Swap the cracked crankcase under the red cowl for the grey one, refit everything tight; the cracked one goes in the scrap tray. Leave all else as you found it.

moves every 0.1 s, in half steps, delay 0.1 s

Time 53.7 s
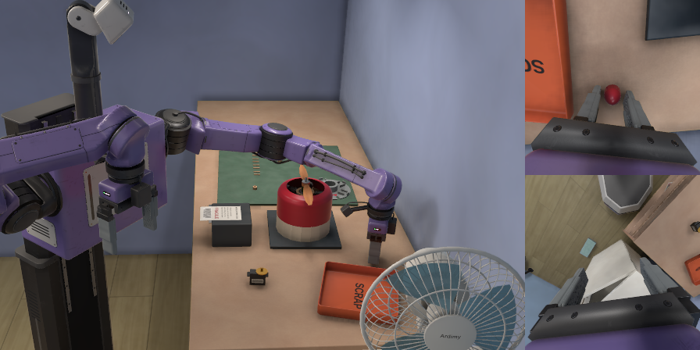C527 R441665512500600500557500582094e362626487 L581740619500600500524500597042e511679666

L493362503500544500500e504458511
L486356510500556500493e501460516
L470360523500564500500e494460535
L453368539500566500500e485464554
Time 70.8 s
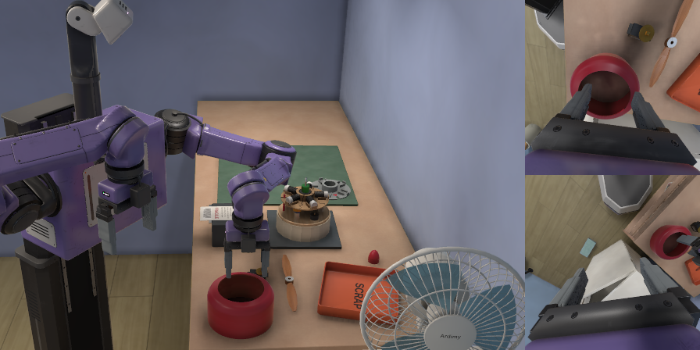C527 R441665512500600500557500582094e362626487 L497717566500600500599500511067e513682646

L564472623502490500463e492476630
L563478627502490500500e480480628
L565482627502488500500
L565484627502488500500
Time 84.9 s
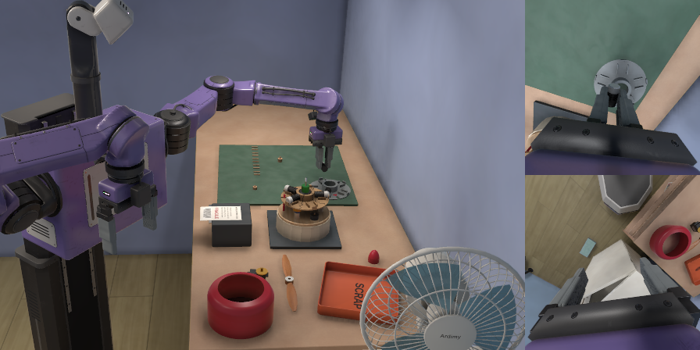C527 R441665512500600500557500582094e362626487 L553727722500600500596501529019e471665714

L508534526
L505518509
L502506502500498500500
hold
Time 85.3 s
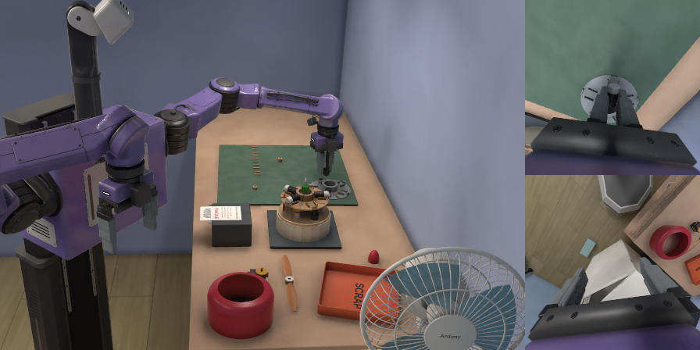C527 R441665512500600500557500582094e362626487 L555733726500600500594500535019e473665713

hold
hold
L500514498
L498526498
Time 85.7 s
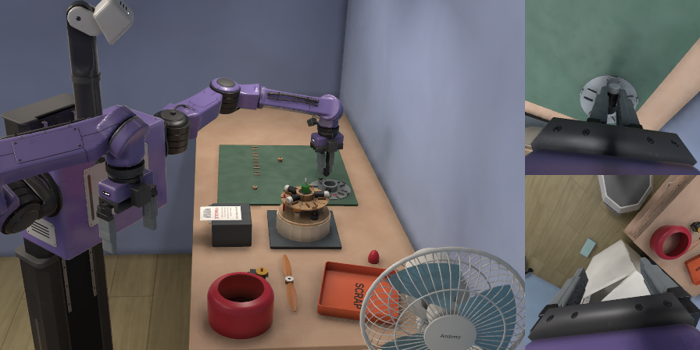C527 R441665512500600500557500582094e362626487 L555733726500600500594500535019e473665713

L498534498
L500534500
L500530500
L500526500
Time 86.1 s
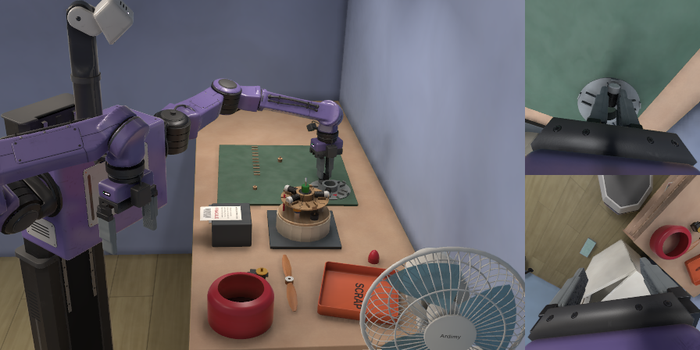C527 R441665512500600500557500582094e362626487 L555739726500600500594500535019e474666712

hold
hold
L500502500
hold
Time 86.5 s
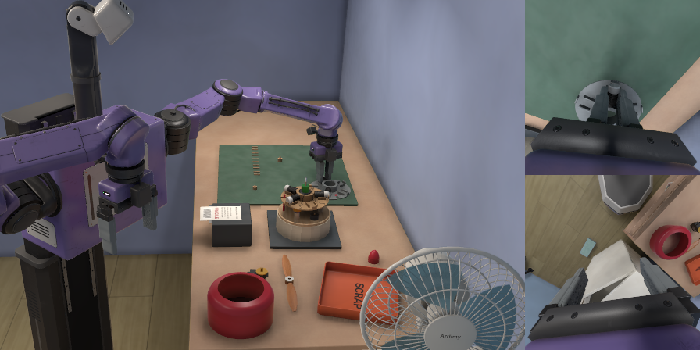C527 R441665512500600500557500582094e362626487 L555741726500600500594500535019e474666712

hold
L500500500500498500514
hold
hold
L500500500500500500500
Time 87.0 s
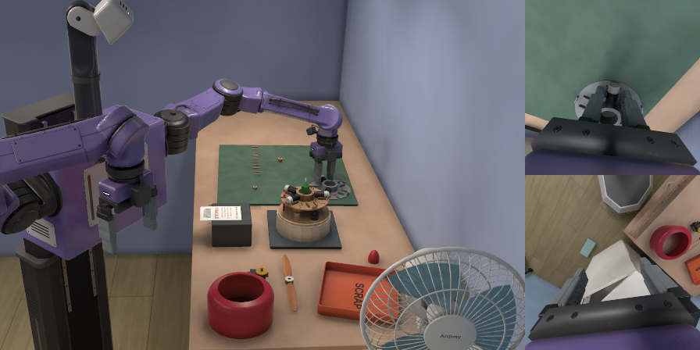C527 R441665512500600500557500582094e362626487 L555741726500600500593500536033e474666712

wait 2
L500482500
L499462496500496500500
L494440479500484500500
L487428457500472500500e472478511
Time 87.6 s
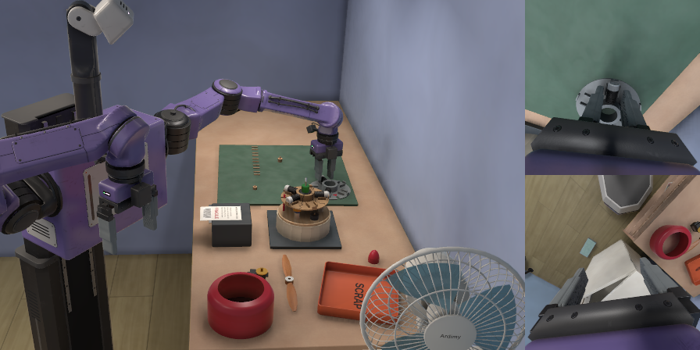C527 R441665512500600500557500582094e362626487 L555737725500600500592500538033e473666713

L479422431500458500500
L473422410500450500530
L469426395500446500500
L467430387500444500500
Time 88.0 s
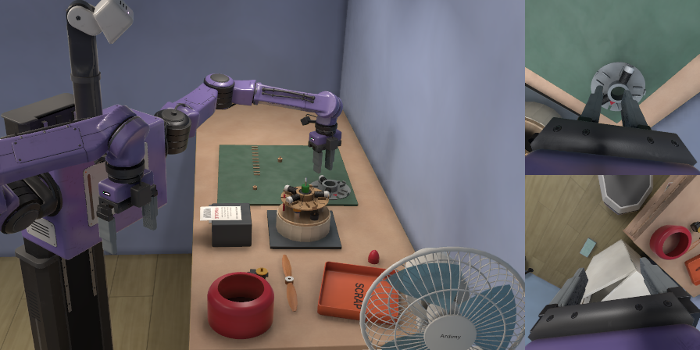C527 R441665512500600500557500582094e362626487 L551724713500600500580499559063e467661715

L465432384500444502500
L465436382500444502500
L463436382498444502500
L464438380498444502500
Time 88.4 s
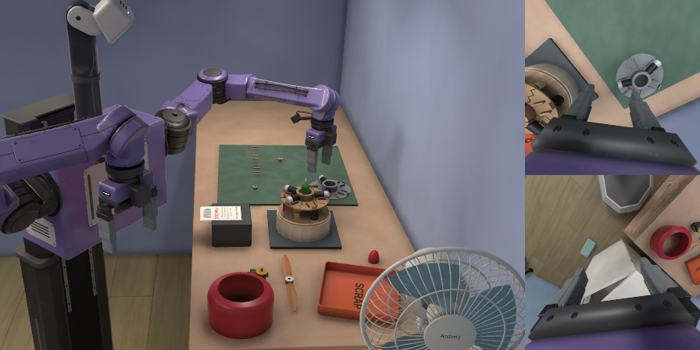C527 R441665512500600500557500582094e362626487 L546714695501600501559499581063e464658716

L464438380498442502500
L466440380500442502500
L464442378500442502500
L464448378500444502500
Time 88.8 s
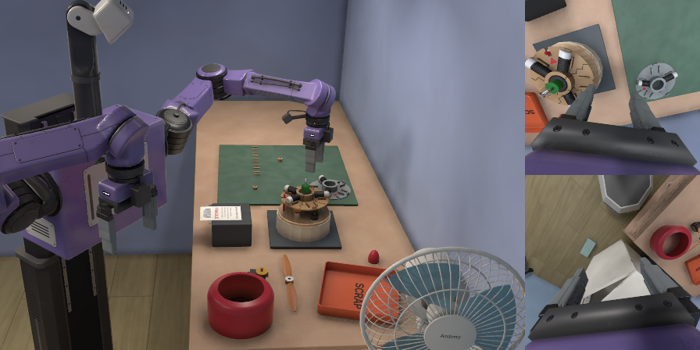C527 R441665512500600500557500582094e362626487 L540704676500600501530499595063e466654715

L466458380498448500500
L468472391498452500500e541514485
L476492417498460500500e537526488
L483508444498470502500
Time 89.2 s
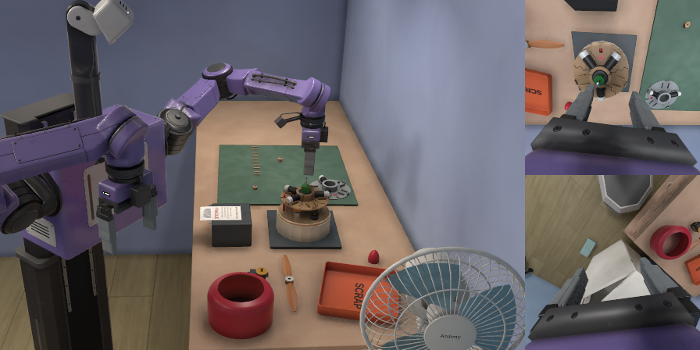C527 R441665512500600500557500582094e362626487 L535698658500600501504499600063e472655712

L493514470
hold
L499506496500498500500
hold
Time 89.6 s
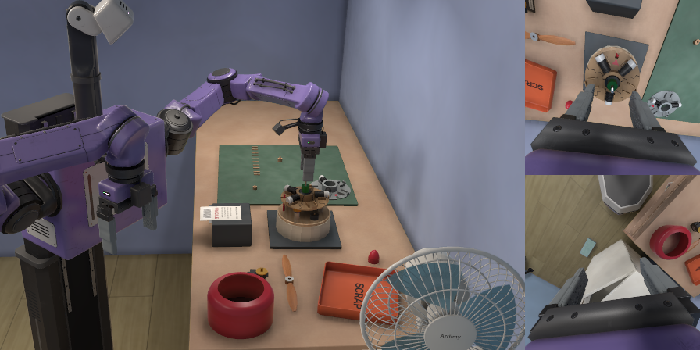C527 R441665512500600500557500582094e362626487 L534700655500600500496500600063e474657712

L498500500
hold
L500508500
L500524500
L500548500
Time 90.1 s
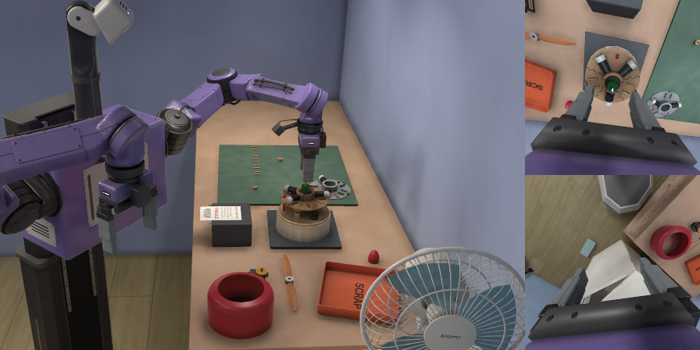C527 R441665512500600500557500582094e362626487 L534701655500600500496500600063e474657712

L500570500
L500578500
L500570500
L500550500
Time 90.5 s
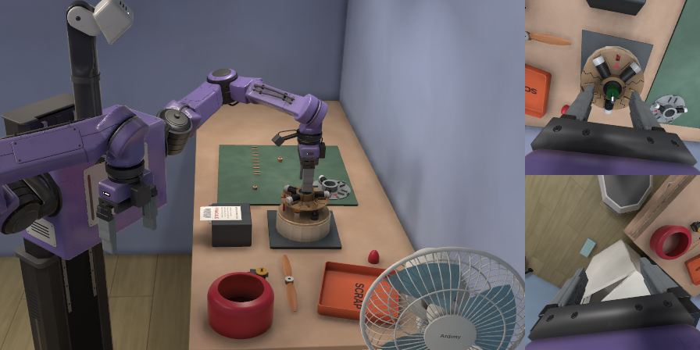C527 R441665512500600500557500582094e362626487 L534711655500600500496500600063e473658712

hold
hold
hold
L500500500
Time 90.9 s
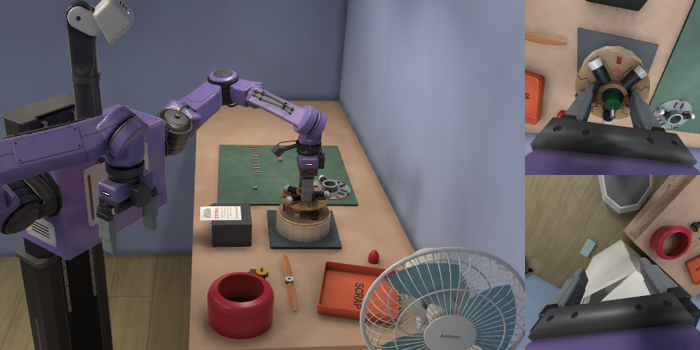C527 R441665512500600500557500582094e362626487 L534716655500600500496500600063e473658712

L500500500500500500481
hold
hold
hold
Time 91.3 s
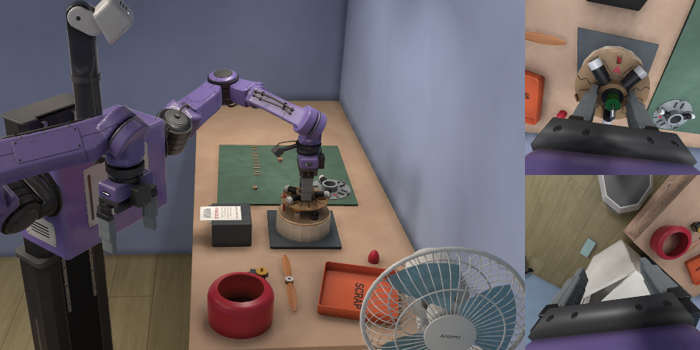C527 R441665512500600500557500582094e362626487 L534716655500600500496500600050e473658712

hold
L500500500500500500493
L500500500500500500504
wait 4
L500492500
L500482500
L500474500
L500468500
L498458500
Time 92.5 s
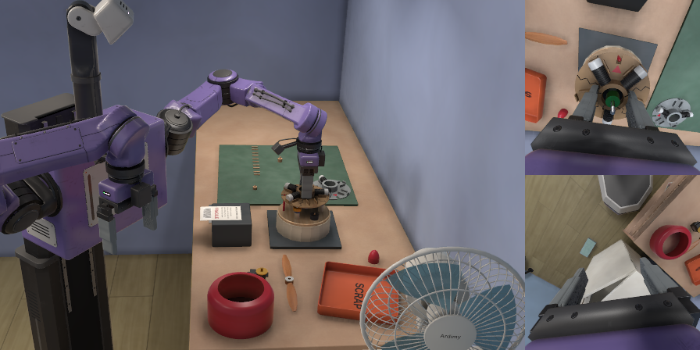C527 R441665512500600500557500582094e362626487 L534713655500600500496500600050e473658712

L500444500
L500420500
L501404496500504500500
L508410477500512500500e537522484
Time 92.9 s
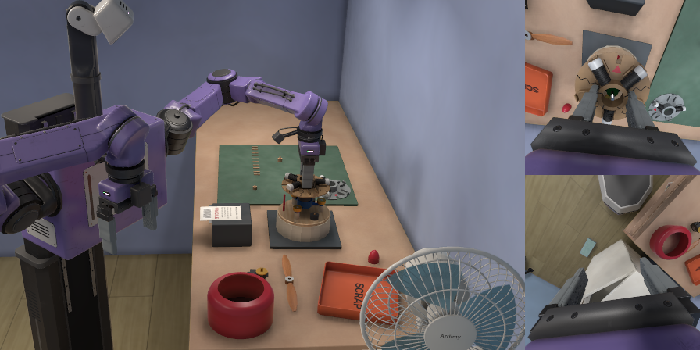C527 R441665512500600500557500582094e362626487 L534702655500600500496500600050e474658712

L518432454500520500500e562536470
L532470422500528500500
L544504398500536500500
L549534381500540500500
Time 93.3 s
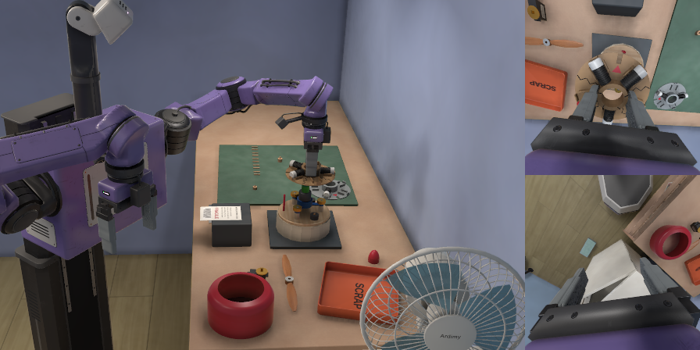C527 R441664512500600500557500582094e362626487 L538694645500600500510500600050e485663705

L550548375500542500500
L550558375500542498500
L550564377500542498500
L550566377498542498500
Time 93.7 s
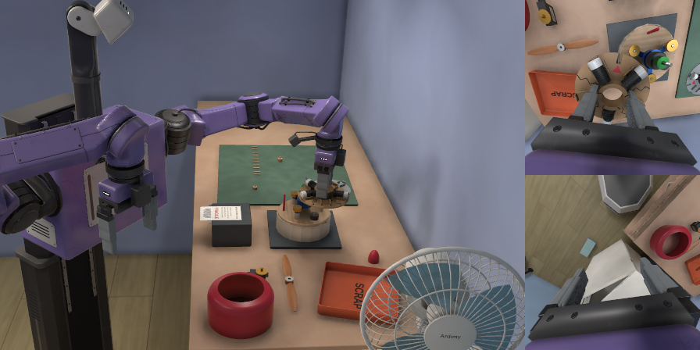C527 R441665512500600500557500582094e362626487 L546703626499600501532500595050e500670691

L548568376498542500500
L548568376498544498500e552550389
L548570376498544498500e544544386
L549570379498544498500e537538381
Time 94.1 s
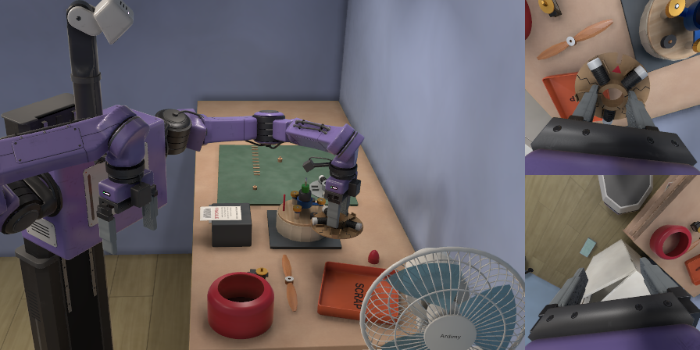C527 R441665512500600500557500582094e362626487 L554713606499600500553500584050e509677674

L549570379498542498500e527536379
L548570385500542498500e520532372
L545568392500540498500e509532376
L535560413500532498500e502526397
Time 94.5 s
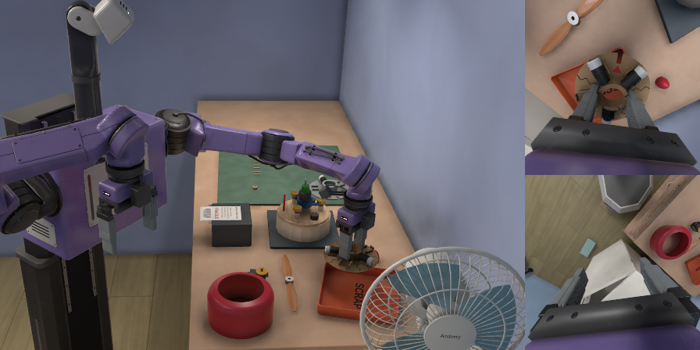C527 R441665512500600500557500582094e362626487 L562724587499600501571500570050e513682653

L525550437498524498500
L514532464498514498500
L509516485498508498500
L505506497
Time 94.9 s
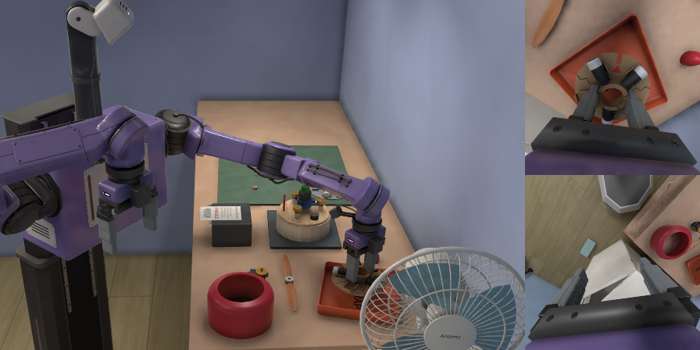C527 R441665512500600500557500582094e362626487 L565730579500600500578500562050e512685644

hold
hold
hold
L500516500
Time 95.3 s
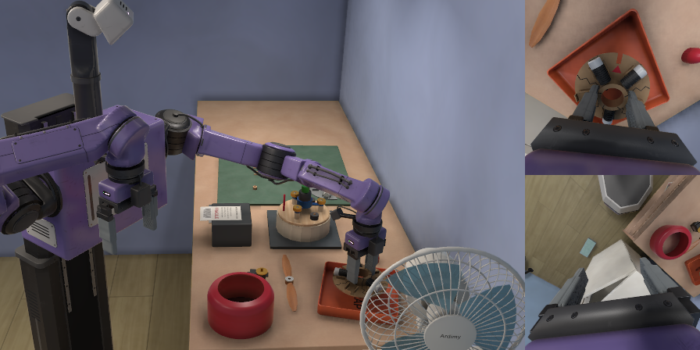C527 R441665512500600500557500582094e362626487 L565731579500600500579500562050e512685644

L500532500
L500550500
L500556498
L500548500e492524497
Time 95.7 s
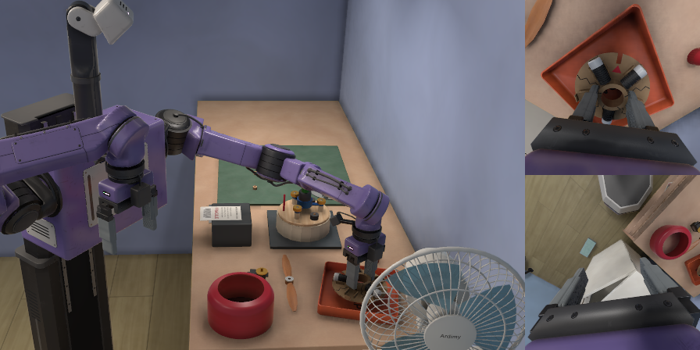C527 R441665512500600500557500582094e362626487 L565737579500600500579500562050e512687643

L500536500
L500520502
hold
hold
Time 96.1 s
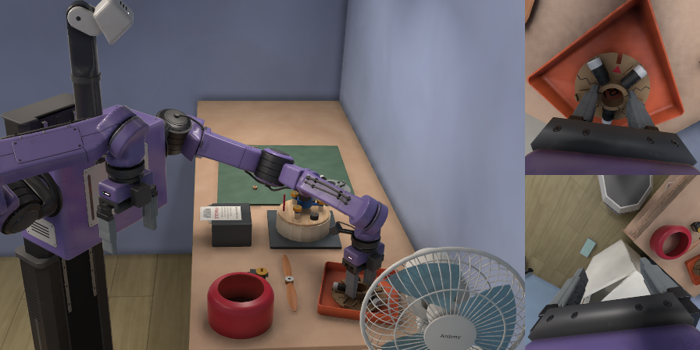C527 R441665512500600500557500582094e362626487 L565742579500600500579500562050e511689643

hold
L500500500500500500513
hold
hold
hold
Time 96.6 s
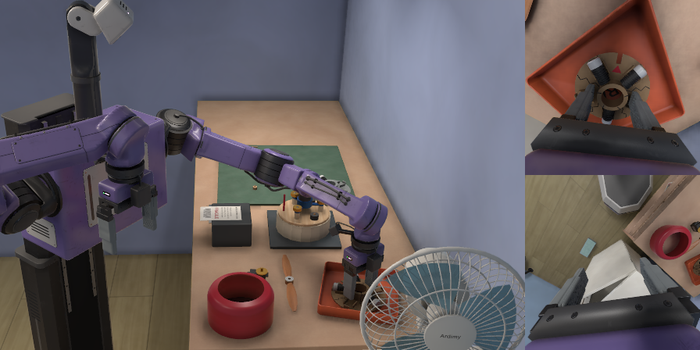C527 R441665512500600500557500582094e362626487 L565742579500600500579500562063e511689643

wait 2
L500486500
L500472498
L505456493
L513454486
L524462470
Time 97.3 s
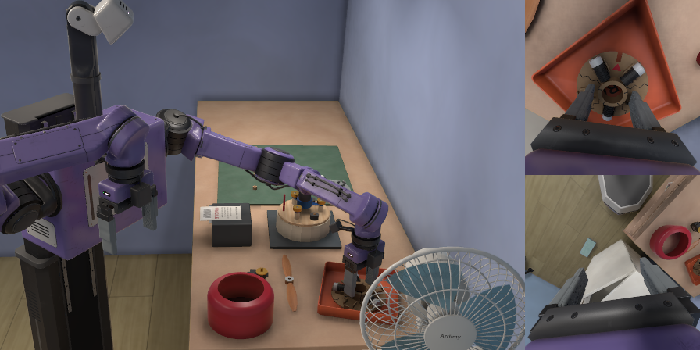C527 R441665512500600500557500582094e362626487 L566738578500600500579500562063e512687642

L534476455500500500467
L536488454
L529498460
L519500475
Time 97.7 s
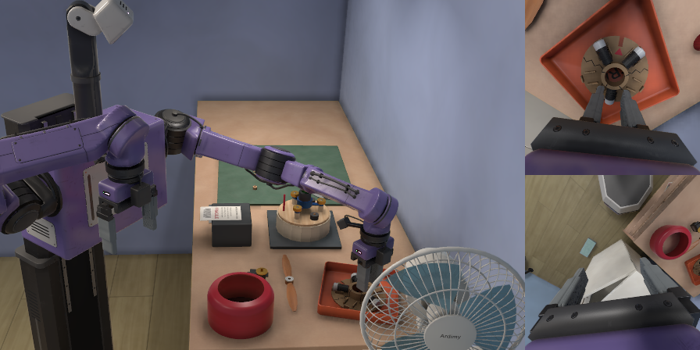C527 R441665512500600500557500582094e362626487 L571734572499600500579500562030e511682630

hold
hold
hold
hold
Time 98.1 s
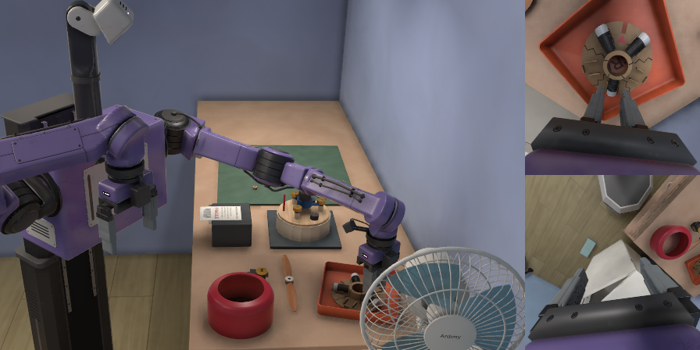C527 R441665512500600500557500582094e362626487 L572734570500600500579500562030e510681626

hold
L498514502
L498526502
L498538502
L500538502e495520495
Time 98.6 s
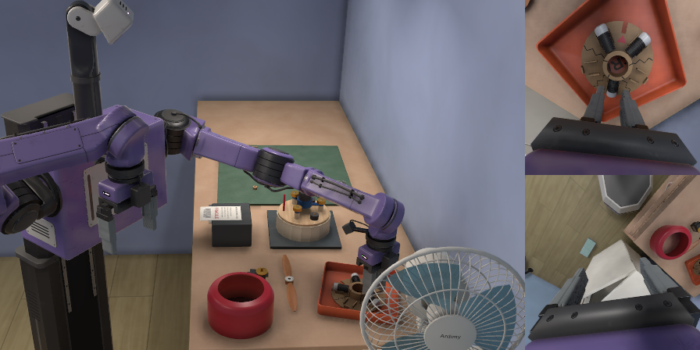C527 R441665512500600500557500582094e362626487 L572736570500600500579500562030e510682627

L500534502
L500526500
hold
hold
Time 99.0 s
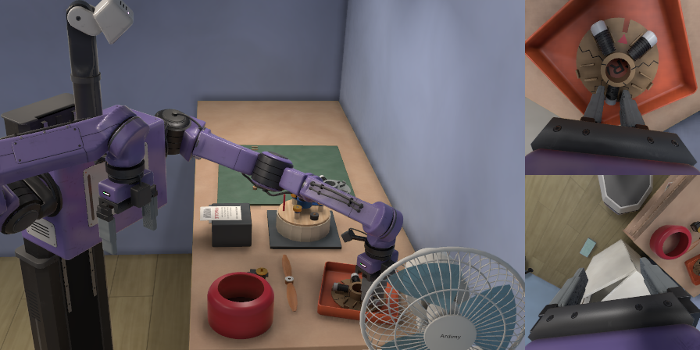C527 R441665512500600500557500582094e362626487 L572742570500600500579500562030e509684626

hold
hold
L500500500500500500485
hold
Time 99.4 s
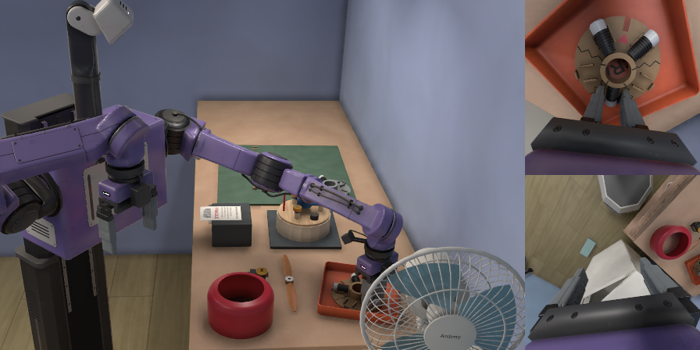C527 R441665512500600500557500582094e362626487 L572742570500600500579500562025e509684626

hold
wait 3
L498478500
L500458502
L499442516500498500500
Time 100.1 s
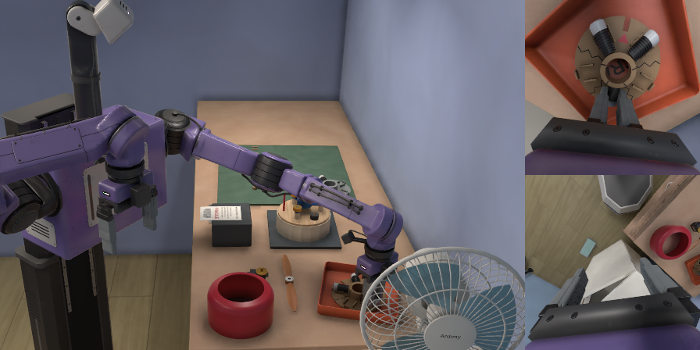C527 R441665512500600500557500582094e362626487 L572741570500600500579500562019e510683626

L497442538
L497452575500494500500e517506592
L497466609500492500500e516514616
L497480635500490502500e507516637
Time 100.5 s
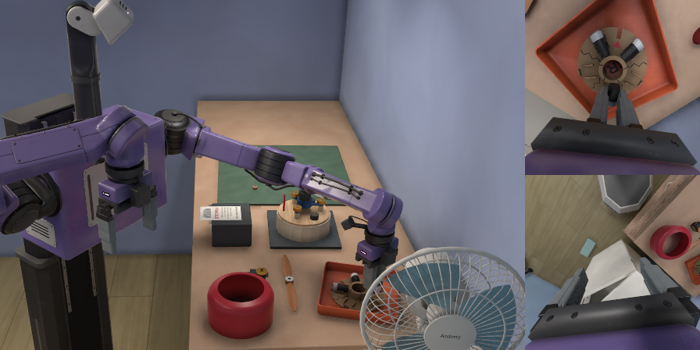C527 R441665512500600500557500582094e362626487 L572732577501600500578500563019e512683638

L497488648500490502500e500502644
L494496651500490502500e489492644
L494500651502490502500
L492504653502490502500
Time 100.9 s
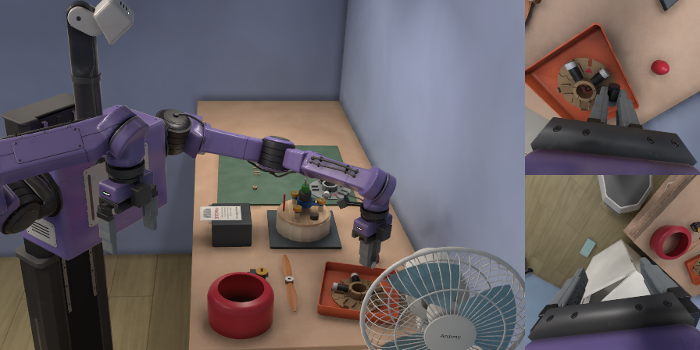C527 R441665512500600500557500582094e362626487 L572730599501600499574500567019e511683661

L494506653502490502500
L494506653500490502500
L496504654500490500500e456480604
L494504651500490500500e451478597
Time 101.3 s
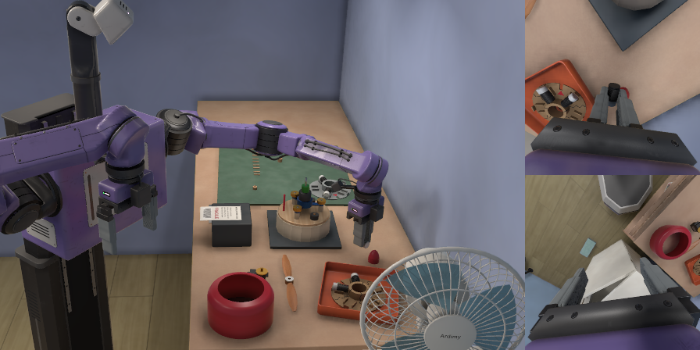C527 R441665512500600500557500582094e362626487 L571731623500600500570500571019e506680680

L494502651500490500500
L494502651500490500500
L496502652502490500500
L496502652502490500500
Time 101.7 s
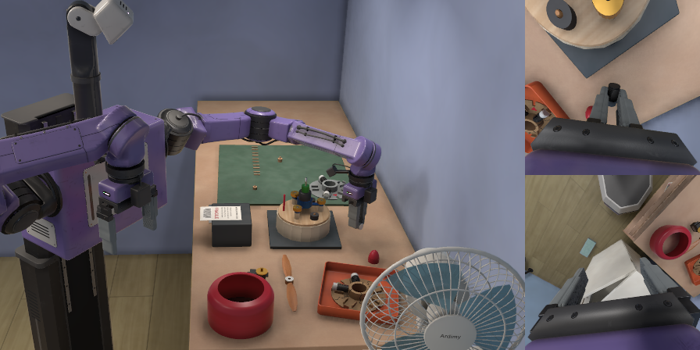C527 R441665512500600500557500582094e362626487 L570731647500600499566500575019e497675693

L497504650502490500500
L497504650500488500500
L494504651500488500500
L494502651500490500500
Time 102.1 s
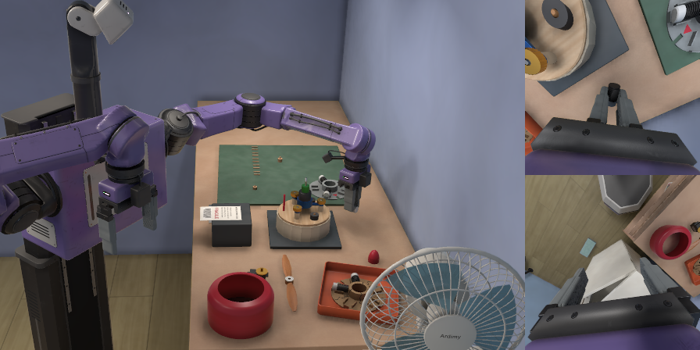C527 R441665512500600500557500582094e362626487 L569732671500600500562500579019e490669701

L494502651500490500500
L495502647500490500500
L496504639502490500500
L496502615502492500500
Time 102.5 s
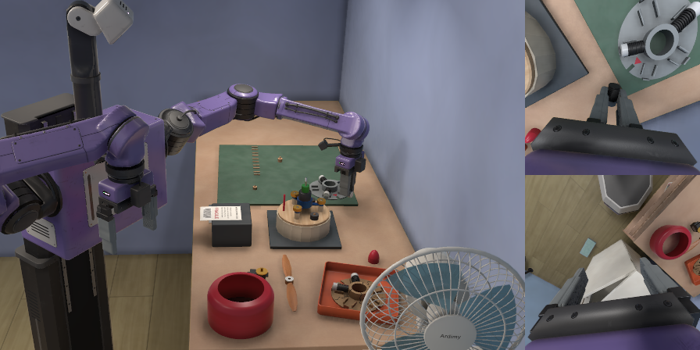C527 R441665512500600500557500582094e362626487 L569733695500600499557501582019e486666705

L497502587
L497500552
hold
hold
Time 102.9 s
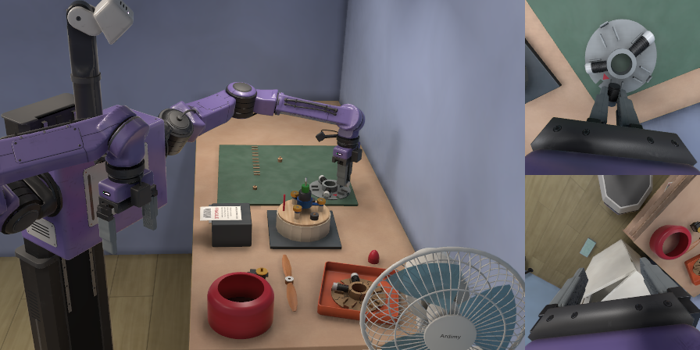C527 R441665512500600500557500582094e362626487 L568733709500600500555500584019e485666705

hold
L500498500500498500500
hold
hold
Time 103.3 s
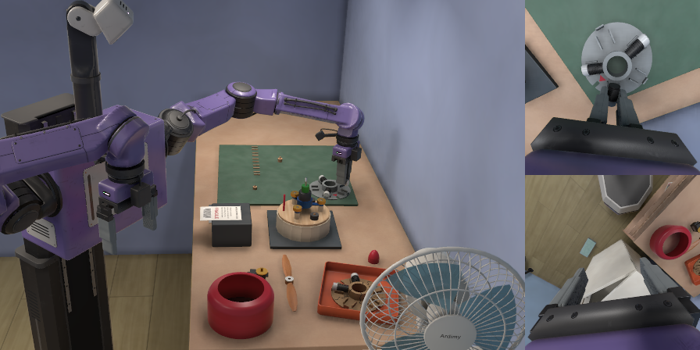C527 R441665512500600500557500582094e362626487 L568733709500600500554500584019e485666705

hold
L502514498
L502528498
L502536500
L500536500
